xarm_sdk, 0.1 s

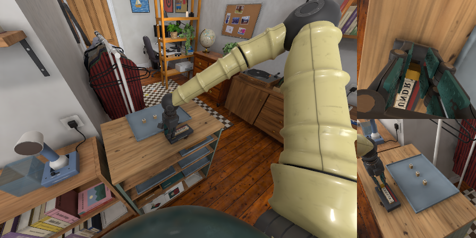R 629 -101 65, 10 5 -99, 94 33 11, 21. Camera 132 -22 613, 73 -20 -66, -26 -97 0
arm.set_servo_cartesian([629.2, -101.0, 65.0, 173.9, -0.6, 109.7])
arm.set_gripper_position(158)

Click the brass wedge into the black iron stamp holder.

arm.set_servo_cartesian([629.1, -102.2, 59.7, 173.9, -0.6, 109.6])
arm.set_gripper_position(0)
